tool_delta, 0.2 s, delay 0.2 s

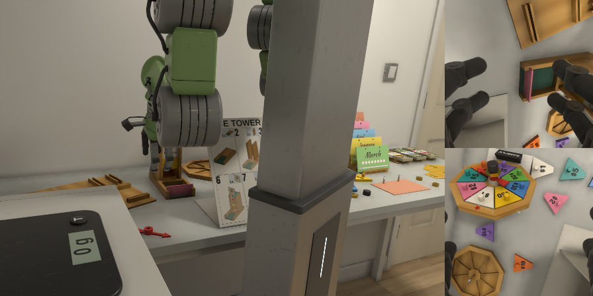R 294 146 1321, 13 94 31, 65 16 -74, 126, tips 18 -74 147, 18 74 147, -18 74 147, -18 -74 147. L -163 302 954, -11 92 38, -40 -39 83, 59, tips 19 38 147, 18 -38 147, -18 -38 146, -18 38 146. Base. Camera 460, 2 26 96, 100 -6 0

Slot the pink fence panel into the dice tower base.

done
